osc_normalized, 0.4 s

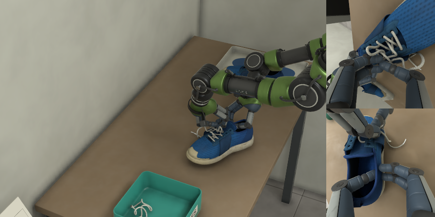R 485 16 55, 37 55 -75, 82 -57 -1, 1, tips 0 -11 128, 12 5 130, -12 8 131. L 510 71 90, -38 -38 -84, 86 20 -48, 0, tips 0 6 129, 12 -4 131, -12 -1 130. Base. Camera 23 1438 1213, 37 -72 -59, -89 -45 -1

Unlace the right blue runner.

[0.000, 0.000, 0.000, 0.000, 0.000, 0.000, 1.00, 0.000, 0.000, 0.000, 0.000, 0.000, 0.000, 0.000, 0.000, 0.000, 0.004, 0.020, 0.043, 0.000, 0.000, 0.000, 1.00, 0.000, -0.014, -0.010, 0.000, 0.012, -0.006, 0.000, 0.016, -0.010, 0.000, 0.000, 0.000]
